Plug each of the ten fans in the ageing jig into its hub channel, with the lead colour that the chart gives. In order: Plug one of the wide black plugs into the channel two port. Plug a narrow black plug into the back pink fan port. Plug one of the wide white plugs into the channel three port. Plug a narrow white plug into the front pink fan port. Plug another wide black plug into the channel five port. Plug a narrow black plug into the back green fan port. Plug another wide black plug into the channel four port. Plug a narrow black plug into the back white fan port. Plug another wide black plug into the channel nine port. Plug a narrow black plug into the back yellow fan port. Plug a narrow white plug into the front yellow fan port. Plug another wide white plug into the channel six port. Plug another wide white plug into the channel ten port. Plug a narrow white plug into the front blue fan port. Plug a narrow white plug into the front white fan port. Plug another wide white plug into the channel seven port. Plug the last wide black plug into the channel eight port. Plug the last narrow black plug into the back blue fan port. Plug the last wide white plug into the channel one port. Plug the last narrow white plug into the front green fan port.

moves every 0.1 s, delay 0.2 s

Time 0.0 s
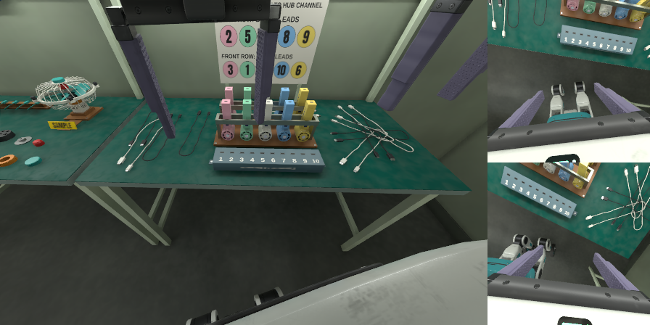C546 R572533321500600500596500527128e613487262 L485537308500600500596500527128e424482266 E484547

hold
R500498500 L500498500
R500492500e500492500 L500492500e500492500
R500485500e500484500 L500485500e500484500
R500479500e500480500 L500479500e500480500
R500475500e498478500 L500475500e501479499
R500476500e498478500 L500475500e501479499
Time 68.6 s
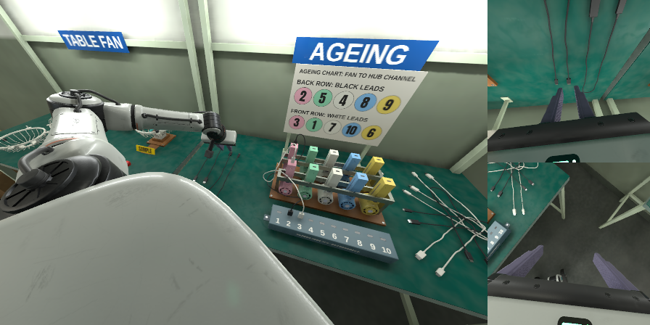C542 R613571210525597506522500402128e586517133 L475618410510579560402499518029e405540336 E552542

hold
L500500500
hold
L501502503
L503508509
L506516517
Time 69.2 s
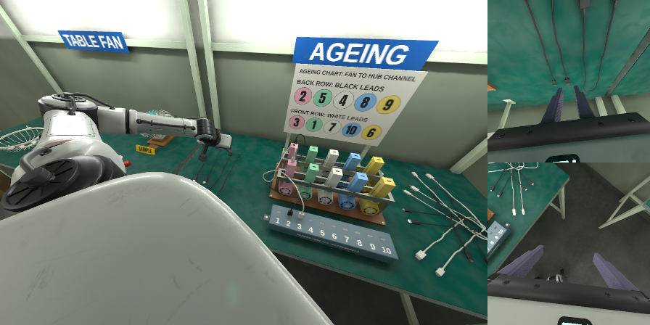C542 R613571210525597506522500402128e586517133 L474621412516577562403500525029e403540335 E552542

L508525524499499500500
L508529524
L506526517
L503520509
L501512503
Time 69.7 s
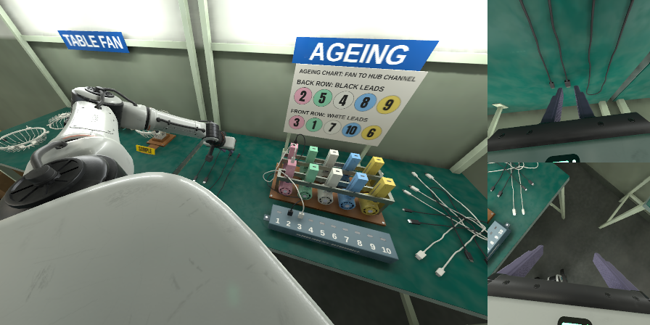C542 R613571210525597506522500402128e586517133 L477631422515578561403500524029e415539343 E552542

L500506501
L500503500
hold
hold
L500500500500500501472
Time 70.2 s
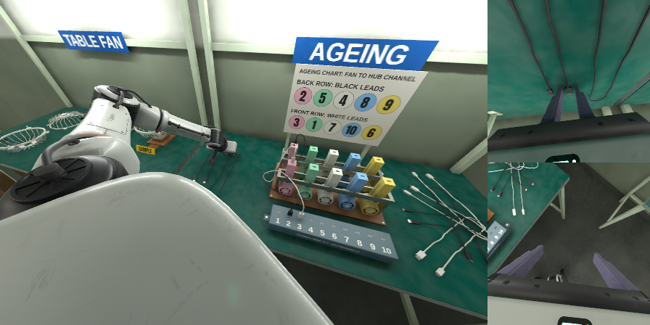C542 R613571210525597506522500402128e586517133 L478637424515578561403500524029e420540346 E552542

hold
hold
hold
hold
hold
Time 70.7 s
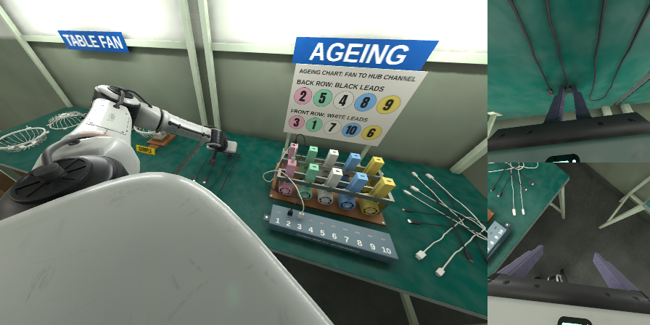C542 R613571210525597506522500402128e586517133 L478637424514578561403499524016e420540346 E552542

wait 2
L499495500
L500489499499499500500
L501482494497495500500
L501477487495490501500
L503477474491483501500
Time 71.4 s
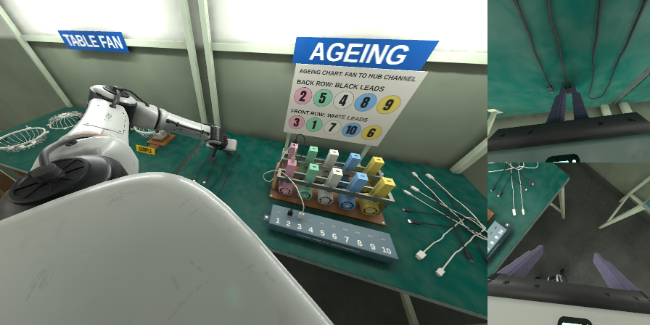C542 R613571210525597506522500402128e586517133 L478634423513578561402500522015e419540345 E552542

L505479460487476500500
L508484446484471499500
L510488437482468498500
L511489434482467496500
L513489433482467494500
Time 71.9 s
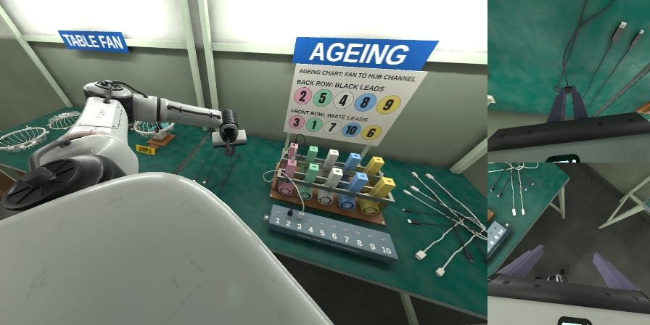C542 R613571210525597506522500402128e586517133 L481623403493590543402502480015e419537346 E552542

L515489433483467491500
L516488433485467490500
L516488434488466489500
L516488435491466490500
L516488437493467492500
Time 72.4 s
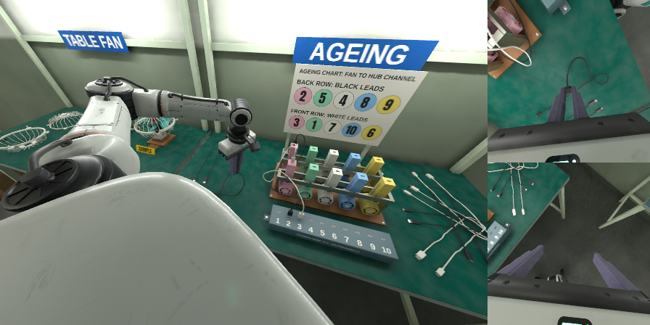C542 R613571210525597506522500402128e586517133 L488616366492599509432501426015e421536347 E552542

L517488439495467493500
L522489443497466494500
L528490448498466493500e520493509
L539493458499467489500e529490512
L550496469501467484500
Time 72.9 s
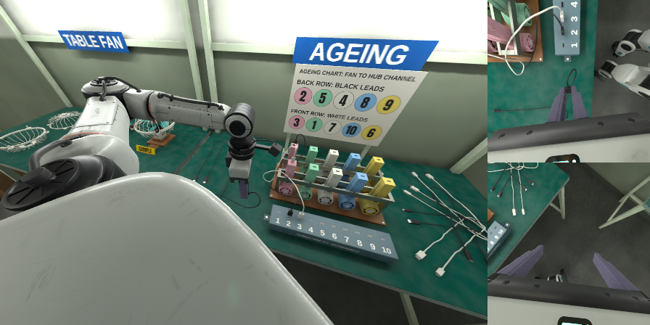C542 R613571210525597506522500402128e586517133 L499609333505600501490501401015e420536346 E552542

L557498478504467482500
L561498483506468480500e565502513
L562498486509470480500
L560498488511470481500
L557498489513471483500
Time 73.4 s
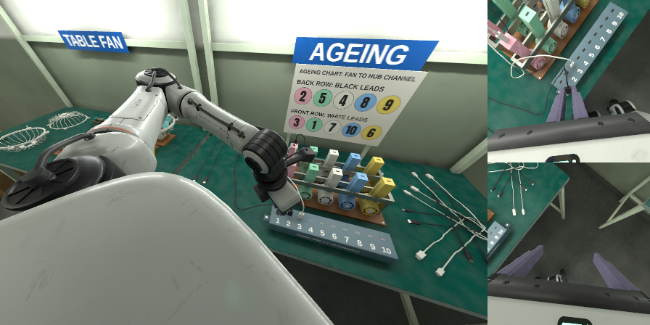C542 R613572210525597506522500402128e586517133 L527608320530593520550502414015e446533354 E552542

L553498491514472485500
L546502493515474487500e586512458
L537509498515476490500e572500454
L526516503513480493500e554495457
L515522508509486495500e531503471
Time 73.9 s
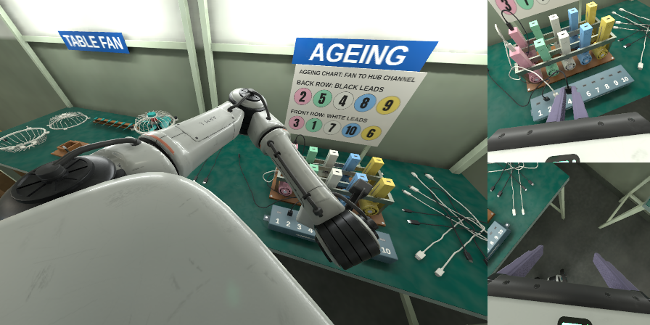C542 R613572210526597506522500402128e586517133 L555608315532574560588501452015e497540342 E552542

L507524510506492497500e514511485
L502523508502497499500
L501517505500499500500
L500511502
L500506500
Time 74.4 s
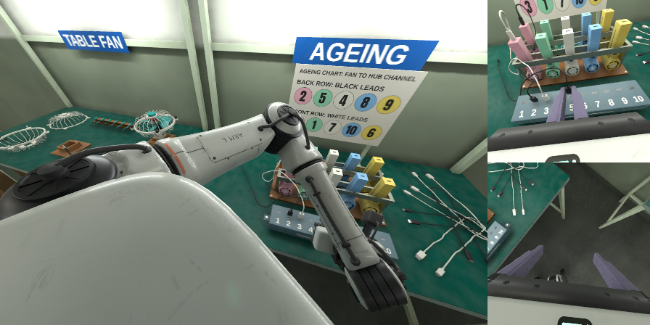C542 R613571210525597506522500402128e586517133 L561619319523563575596500471015e514543328 E552542

hold
hold
hold
hold
hold
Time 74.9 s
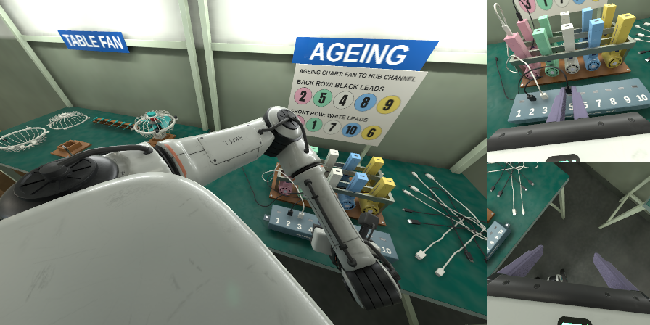C542 R613571210525597506522500402128e586517133 L562621319522563574596500471015e513545328 E552542

hold
hold
hold
hold
L501502500
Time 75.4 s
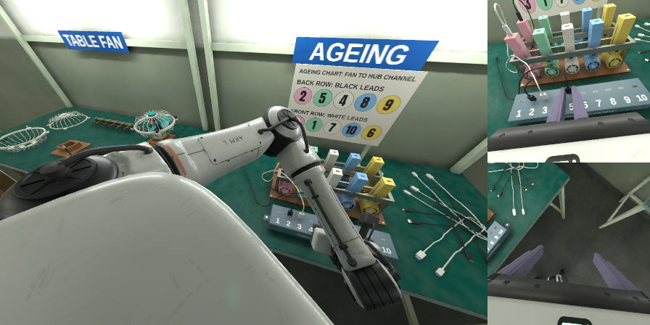C542 R613571210525597506522500402128e586517133 L562621319522563574596500471015e513545328 E552542

L501504500
L501507499
L500508499
L500509500
L499511500
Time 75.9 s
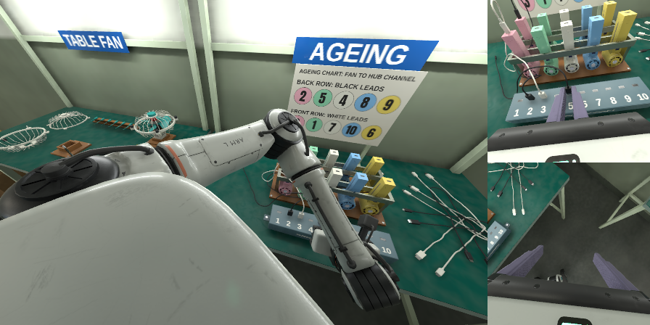C542 R613571210525597506522500402128e586517133 L562623319522563575596500471015e514546327 E552542

L499513500
L499514500
L500511500
hold
L500507500
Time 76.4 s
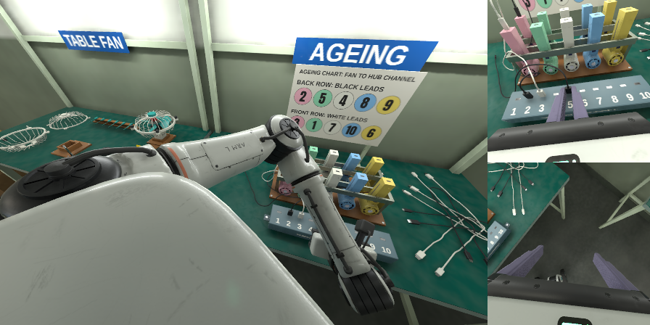C542 R613571210526597506522500402128e586517133 L562626320523561576596500471015e515549326 E552542

L499504500497501501500e499496502
L499501500
L500499500
L500498500
hold
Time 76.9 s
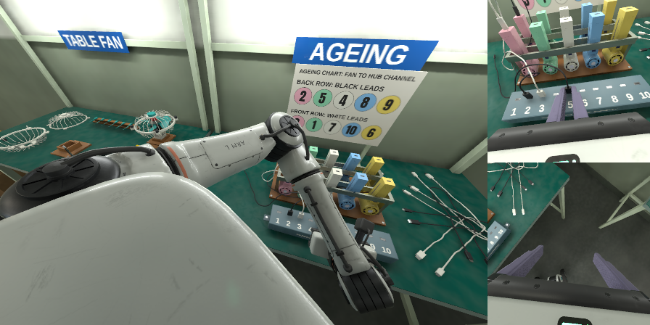C542 R613572210525597506522500402128e586517133 L562625319523562575596500471015e514547326 E552542

hold
hold
hold
hold
hold
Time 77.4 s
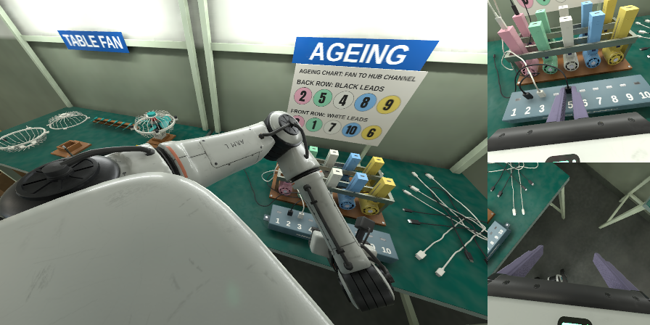C542 R613571210525597506522500402128e586517133 L562625319523563574596500470015e514547327 E552542

hold
hold
hold
hold
hold
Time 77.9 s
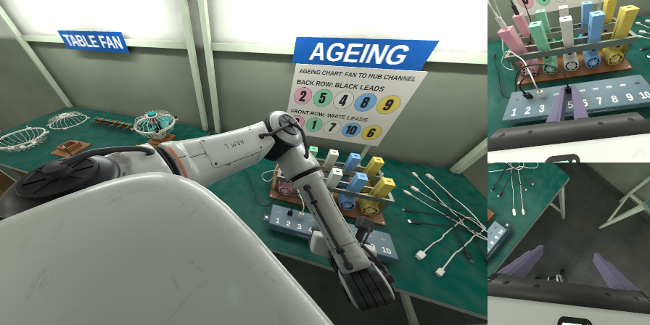C542 R613571210525597506522500402128e586517133 L562626319523563574596500470015e514547327 E552542

hold
hold
hold
hold
hold
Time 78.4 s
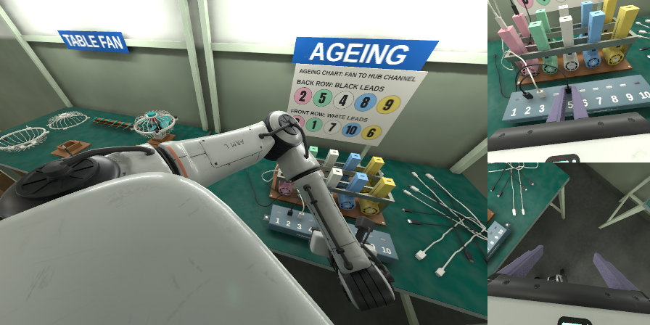C542 R613571210525597506522500402128e586517133 L562626319523563574596500471015e514547327 E552542

hold
hold
hold
hold
L499498500501500500513
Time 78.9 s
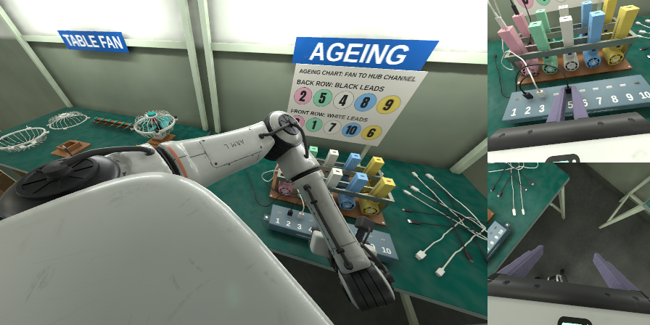C542 R613571210525597506522500402128e586517133 L562626319523563574596500471015e514547327 E552542

hold
hold
hold
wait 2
L500500497
L498496493
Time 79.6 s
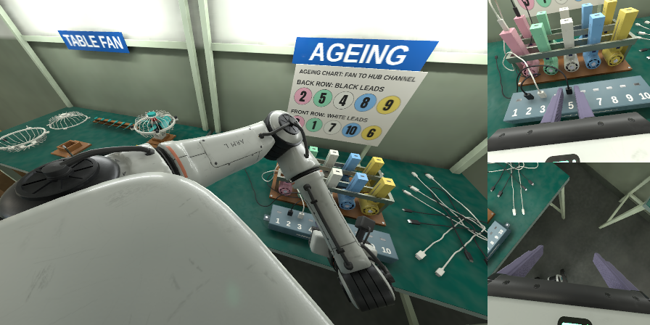C542 R613571210525597506522500402128e586517133 L562625320523563575596500471028e514547327 E552542

L496487487499501500500
L495476483498503501500
L492469484494508503500
Re500500500 L487464490489514505500e476465528
L481465501486520507500e455452540
